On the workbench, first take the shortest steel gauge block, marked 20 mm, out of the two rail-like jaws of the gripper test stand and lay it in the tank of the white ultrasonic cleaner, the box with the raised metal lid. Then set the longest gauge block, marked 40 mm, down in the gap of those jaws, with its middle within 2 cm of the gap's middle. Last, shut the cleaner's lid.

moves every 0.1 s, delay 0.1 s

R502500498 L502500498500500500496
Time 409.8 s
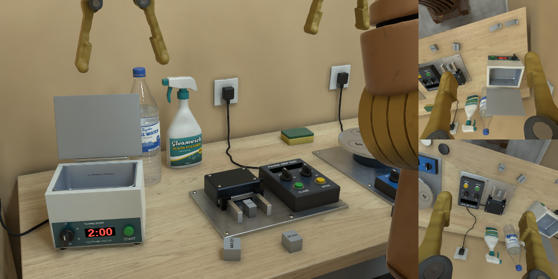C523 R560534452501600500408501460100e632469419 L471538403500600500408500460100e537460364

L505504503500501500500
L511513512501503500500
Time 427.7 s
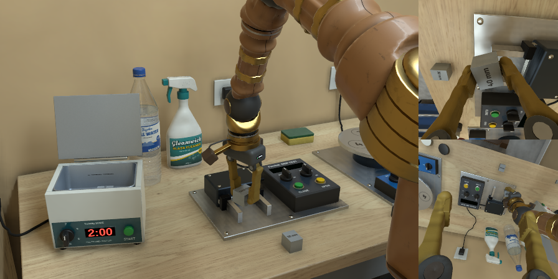C523 R560534452500600500408501460100e632469419 L521625460506600504435500576034e531507411

L509507521501516501500
L508509517501511500500
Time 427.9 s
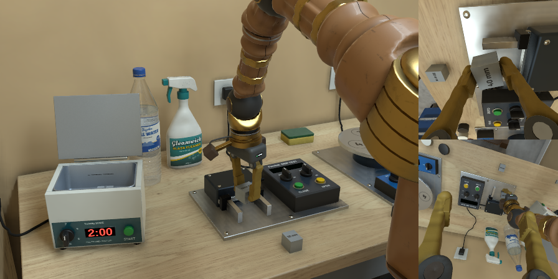C523 R560534452500600500408501460100e632469419 L523626465506600504444500583034e531510412

L506507510
L504503504500503500500
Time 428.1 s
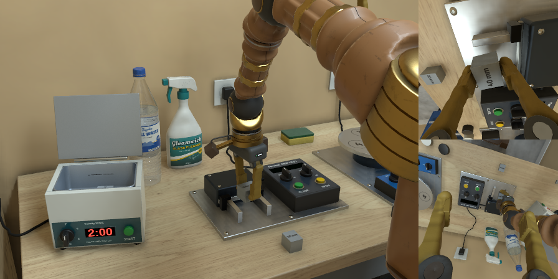C523 R560534452500600500408501460100e632469419 L524628468506600504451500587034e532514413

hold
hold
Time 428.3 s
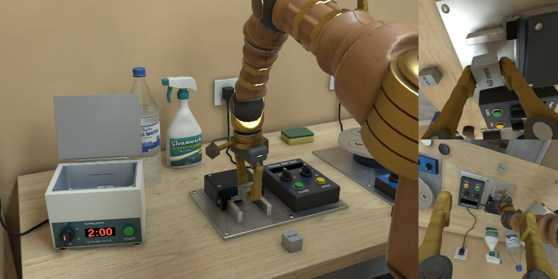C523 R560534452500600500408501460100e632469419 L525629470507600503452500588034e532516414

hold
hold
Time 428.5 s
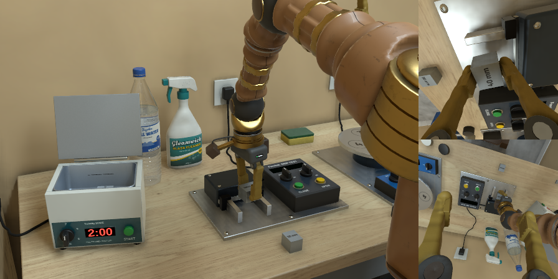C523 R560534452500600500408501460100e632469419 L525629470506600503453500588034e532516414

L501508498
L501517497
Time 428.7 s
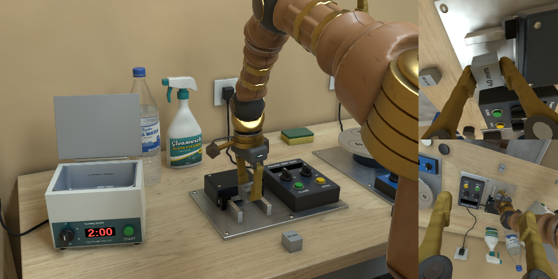C523 R560534452500600500408501460100e632469419 L525629470506600503453500588034e532516414

L501524497
L500523498
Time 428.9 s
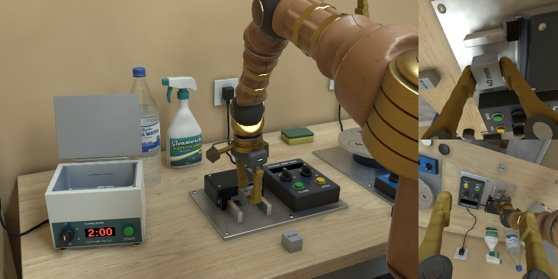C523 R560534452500600500408501460100e632469419 L525633470506600503453500588034e532518414

L501520497
L501515497
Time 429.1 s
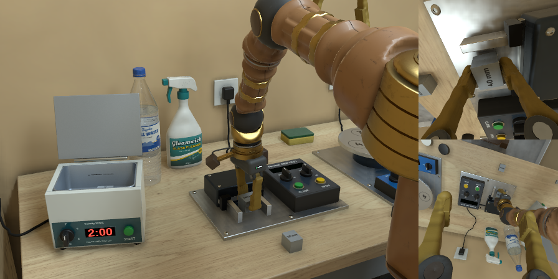C523 R560534452500600500408501460100e632469419 L525637470506600503453500588034e532522415

L501509497
L501504497501500500514
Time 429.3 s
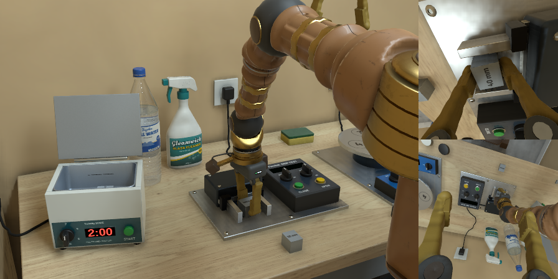C523 R560534452500600500408501460100e632469419 L525640470506600503453500588034e532525415

L501500497500500500511
hold
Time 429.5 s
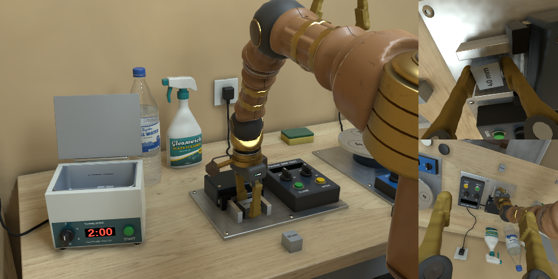C523 R560534452500600500408501460100e632469419 L524640470506600503453500588044e532526416

hold
hold
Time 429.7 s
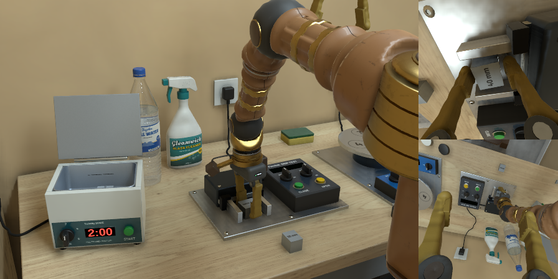C523 R560534452500600500408501460100e632469419 L524640470506600503453500588045e532526416

hold
L502487497
L501472498501500501500
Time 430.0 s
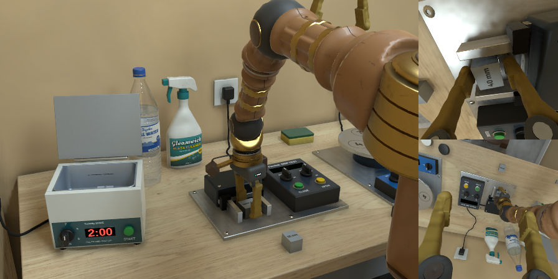C523 R560534452500600500408501460100e632469419 L524640470506600503453500588045e532526416

L498455499502501504500
L494444500503501508507
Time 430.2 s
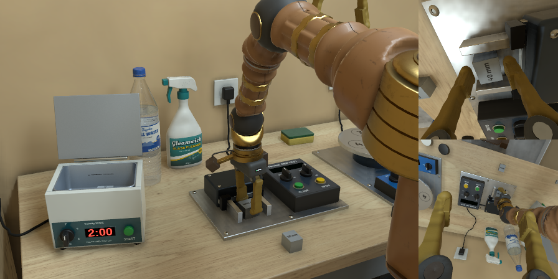C523 R560534452501600500408501460100e632469419 L524636470506600504453500588045e532523415

L487440501503502514500
L480440503504502519512
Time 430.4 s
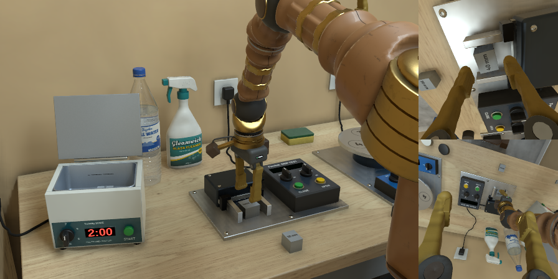C523 R560534452501600500408501460100e632469419 L523627470501600505454496589051e534516414

L473444504505502522500
L468446505505502523507
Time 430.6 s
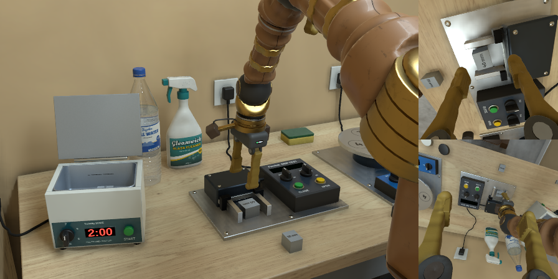C523 R560534452501600500408501460100e632469419 L520618471491599508456489589058e538507413

L463449506506503524500e519491500
L462453506505503523500e511497500
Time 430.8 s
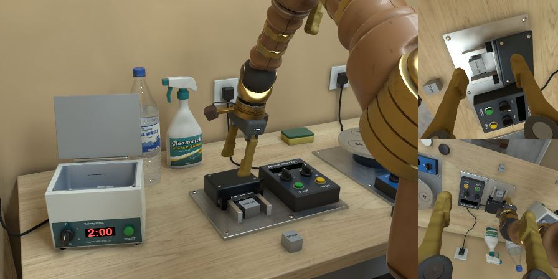C523 R560534452501600500408501460100e632469419 L514609472478597511459481589065e544501412

L471467504504502517500e497504502
L484481502e483510503
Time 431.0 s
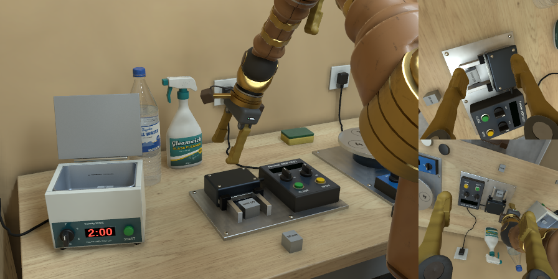C523 R560534452501600500408501460100e632469419 L508602473467593514463474589065e548498410

L494492500e472513503
Le466515502
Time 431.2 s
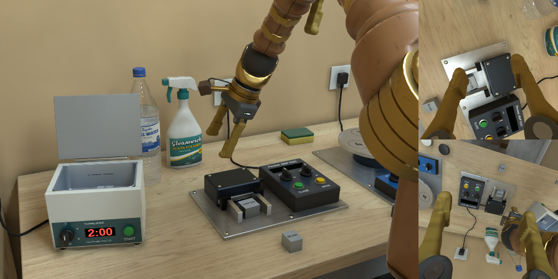C523 R560534452501600500408501460100e632469419 L506600474462592515464471589065e548496409

Le463517502
L501499498500500500507e461519501
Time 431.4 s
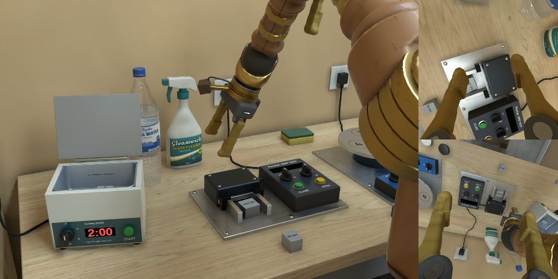C523 R560534452500600500408501460100e632469419 L505599474462591515465471589065e545495409

L492491500502501505500e469517502
L477479503504502512513e482513503
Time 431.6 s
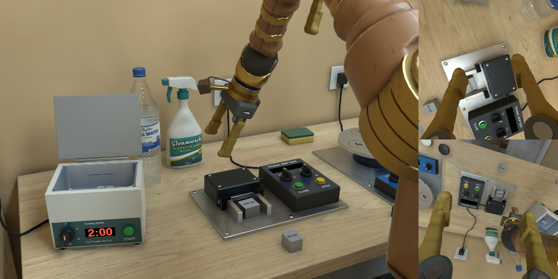C523 R560534452500600500408501460100e632469419 L505599474462591515465471589072e540495408

L464469506505502518500
L456464509506502522505
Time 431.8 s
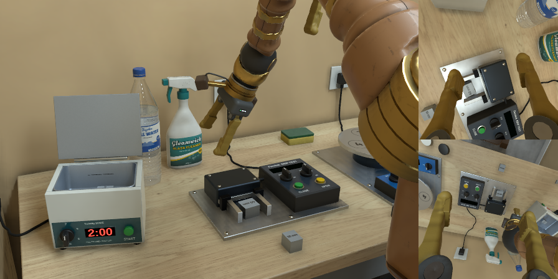C523 R560534452500600500408501460100e632469419 L501596475456588517467467589080e538494407

L453463510506503523500
L451465510506503524500
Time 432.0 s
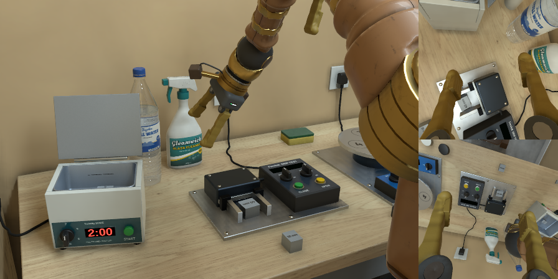C523 R560534452500600500408501460100e632469419 L493590476446582520473461588085e540493406

L451467510506503523500
L452471510505503521500
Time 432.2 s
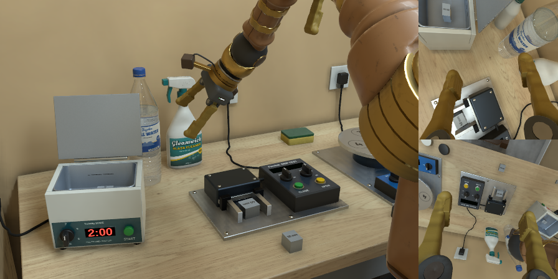C523 R560534452500600500408501460100e632469419 L485585478436574523479455587085e543493407

L457477508504502517500
L465485506503502511500
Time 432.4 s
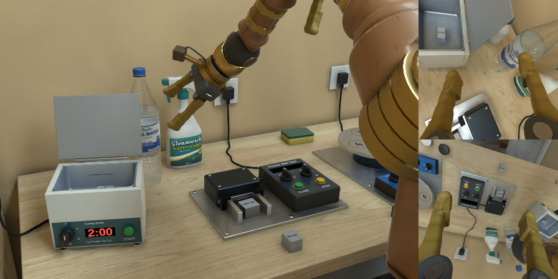C523 R560534452500600500408501460100e632469419 L477580480429566525485451586085e546495409

L476491504
L488496501501501503500
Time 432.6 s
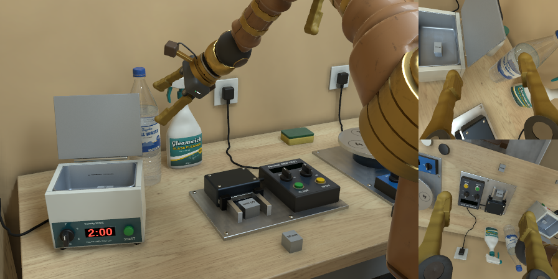C523 R560534452500600500408501460100e632469419 L471578481425561527489449585085e546497410

hold
hold
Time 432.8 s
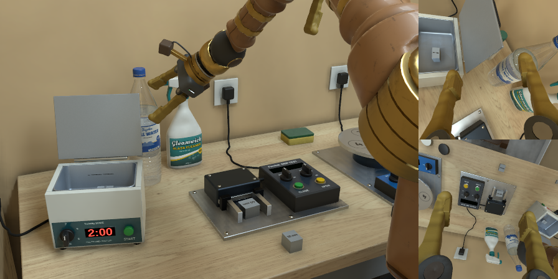C523 R560534452501600500408501460100e632469419 L469578482425560527490449585085e544498410

hold
L502500498
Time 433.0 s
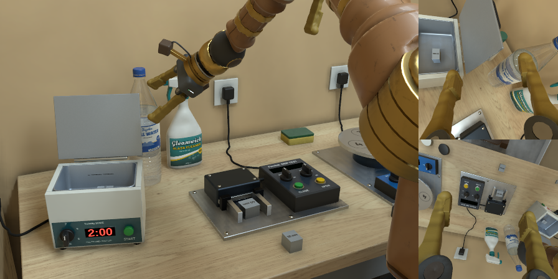C523 R560534452500600500408501460100e632469419 L469577482424560527490449585085e544498410

hold
L497504500
L488511504
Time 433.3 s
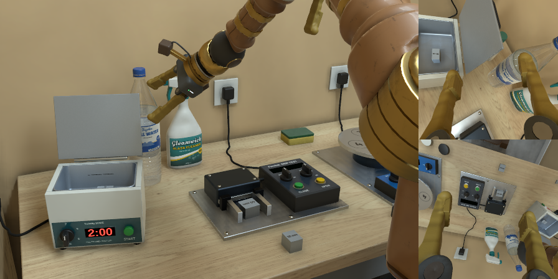C523 R560534452500600500408501460100e632469419 L469578482424560527490449585085e544498410

L479518506501500500500
L472522508
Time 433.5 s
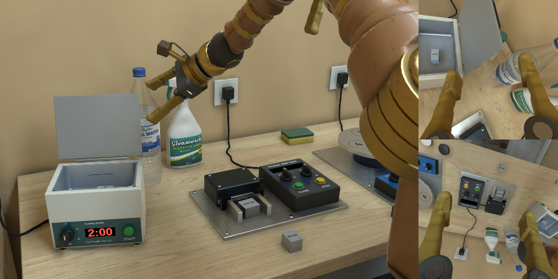C523 R560534452500600500408500460100e632469419 L467579482424560527490449585085e543500411

L473519503502500501500
L479511496503499501484
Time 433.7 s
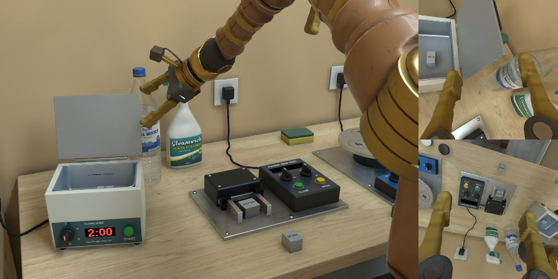C523 R560534452500600500408501460100e632469419 L463582484424560527489448585085e538504412

L488500486507498501500
L497491475512496502500
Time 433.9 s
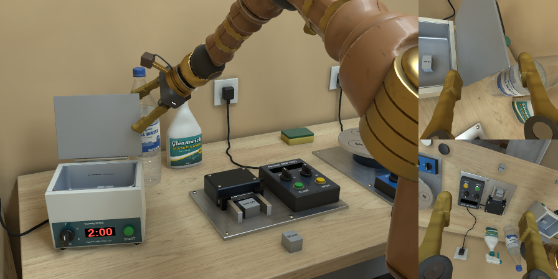C523 R560534452500600500408501460100e632469419 L458585485424559527489447584084e535508412

L502489473512495502500e509502503
L504492480509496501500e494502499
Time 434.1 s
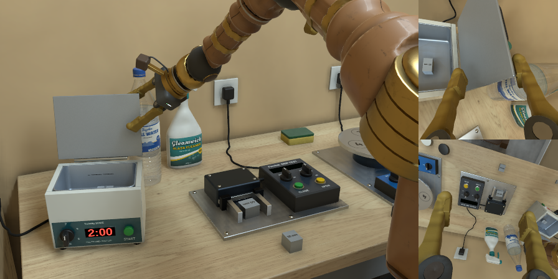C523 R560534452500600500408501460100e632469419 L456584482423557528487443581069e538506412

Le474503495
Le462505492
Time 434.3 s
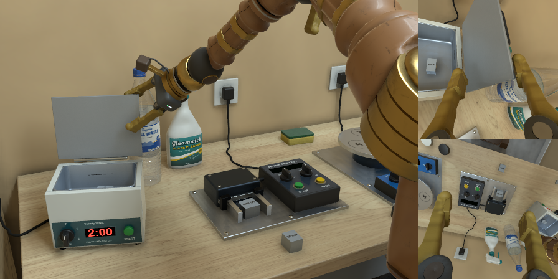C523 R560534452500600500408501460100e632469419 L457582478422555529486438577069e542504413

L502499488505498501475e465503492
L503498475512495501500e481501495
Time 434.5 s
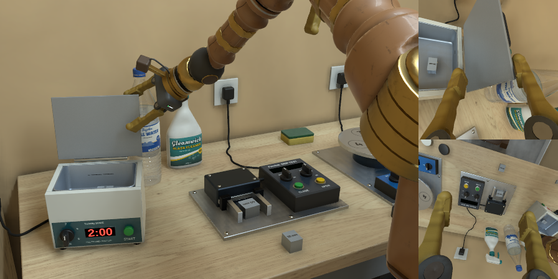C523 R560534452500600500408501460100e632469419 L457582478422555530485437576069e539502411

L504499463518492502462e497502500
L505503457522490502500
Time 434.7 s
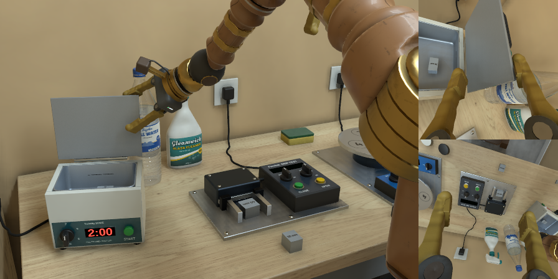C523 R560534452501600500408501460100e632469419 L457582475421553530484434573069e536500409

L505509456523489502460
L504514458524489502500
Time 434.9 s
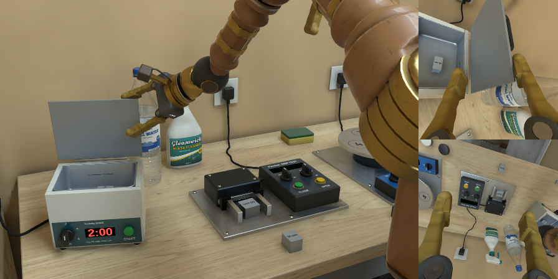C523 R560534452500600500408501460100e632469419 L457582469418548532481426564068e538498409

L504521461524489501466
L503524464524489501500
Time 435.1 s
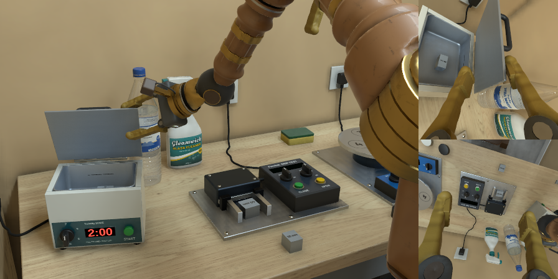C523 R560534452500600500408501460100e632469419 L458584463416543533479418553036e538498408

L504528467524489502500
L503530470524489502500
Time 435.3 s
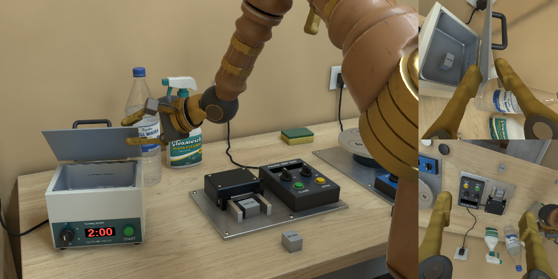C523 R560534452501600500408501460100e632469419 L459587458414538533476411540022e536500409

L503532474522490502496
L502532479518492502500
